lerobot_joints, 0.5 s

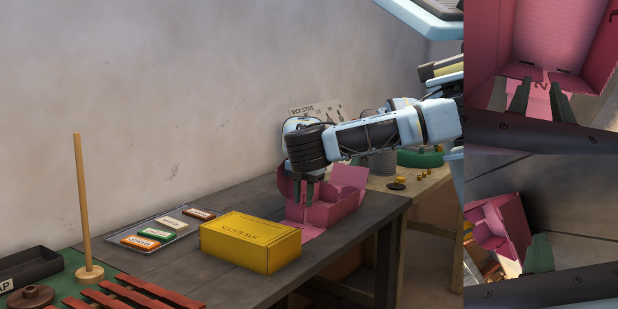R joints 84 58 -80 96 109 -59 26, 484 -234 87, 1 60 -80, -2 -80 -60, 0. L joints 93 28 -87 94 74 -85 -25, 494 108 79, 3 -1 -100, -100 4 -3, 29. Torso joints 460. Base. Camera -174 1370 572, 58 -78 -24, -81 -59 -2
{"right_j1.pos": 84.2, "right_j2.pos": 58.3, "right_j3.pos": -80.1, "right_j4.pos": 95.7, "right_j5.pos": 108.9, "right_j6.pos": -58.8, "right_j7.pos": 26.5, "right_grip.pos": 0, "left_j1.pos": 93.4, "left_j2.pos": 27.6, "left_j3.pos": -86.8, "left_j4.pos": 94.1, "left_j5.pos": 74.0, "left_j6.pos": -85.4, "left_j7.pos": -25.4, "left_grip.pos": 26, "t1.pos": 459.6, "forward.pos": 0.0, "left.pos": 0.0, "turn_left.pos": 0.0}

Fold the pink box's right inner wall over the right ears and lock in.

{"right_j1.pos": 76.0, "right_j2.pos": 55.1, "right_j3.pos": -75.1, "right_j4.pos": 92.0, "right_j5.pos": 117.5, "right_j6.pos": -51.5, "right_j7.pos": 13.7, "right_grip.pos": 36, "left_j1.pos": 93.1, "left_j2.pos": 26.6, "left_j3.pos": -87.0, "left_j4.pos": 91.7, "left_j5.pos": 74.4, "left_j6.pos": -85.3, "left_j7.pos": -26.7, "left_grip.pos": 23, "t1.pos": 458.9, "forward.pos": 0.0, "left.pos": 0.0, "turn_left.pos": 0.0}
